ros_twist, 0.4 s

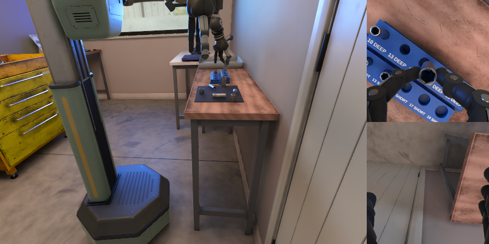R 436 -313 1063, 0 0 -100, 0 100 0, 126, tips 0 -75 145, 23 74 147, 0 74 147, -23 74 147. L 681 344 913, 33 13 -94, 37 -93 0, 14, tips 0 17 144, 23 -85 143, 0 -15 146, -23 -86 142. Base. Camera 354 -914 1128, 3 90 -44, 100 -5 -5

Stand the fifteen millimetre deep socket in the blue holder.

right_twist: {linear: {x: 0.000, y: 0.000, z: 0.000}, angular: {x: 0.00, y: 0.00, z: 0.00}}
right_gripper: {position: 0.126}
right_thumb: {thumb_x: 0.000, thumb_y: 0.000, thumb_z: 0.000}
right_index: {index_x: 0.000, index_y: 0.000, index_z: 0.000}
right_middle: {middle_x: 0.000, middle_y: 0.000, middle_z: 0.000}
right_ring: {ring_x: 0.000, ring_y: 0.000, ring_z: 0.000}
left_twist: {linear: {x: 0.003, y: 0.015, z: -0.022}, angular: {x: 0.00, y: 0.01, z: 0.01}}
left_gripper: {position: 0.000}
left_thumb: {thumb_x: 0.000, thumb_y: 0.000, thumb_z: 0.000}
left_index: {index_x: 0.000, index_y: 0.000, index_z: 0.000}
left_middle: {middle_x: 0.000, middle_y: 0.000, middle_z: 0.000}
left_ring: {ring_x: 0.000, ring_y: 0.000, ring_z: 0.000}
cmd_vel: {linear: {x: 0.000, y: 0.000}, angular: {z: 0.000}}
